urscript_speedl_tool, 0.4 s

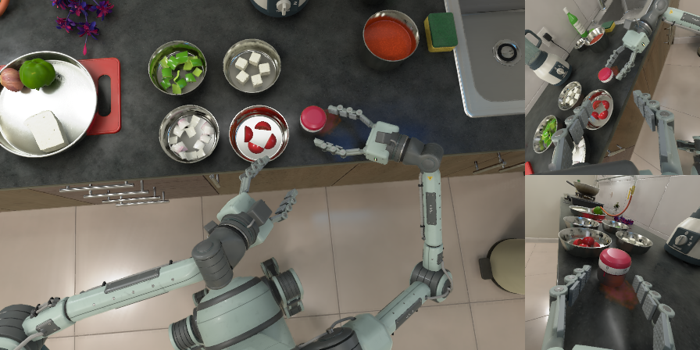R 164 882 281, -87 31 39, 40 0 91, 79. L 32 747 126, 43 63 64, 64 29 -71, 77. Camera 915, 0 98 18, 100 0 0

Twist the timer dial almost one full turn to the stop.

speedl(in_tool([0.029, 0.000, -0.127, 0.00, 0.00, 0.00]), a=5) # right
rq_move(81) # right
speedl(in_tool([0.000, 0.000, 0.000, 0.00, 0.00, 0.00]), a=5) # left
rq_move(85) # left
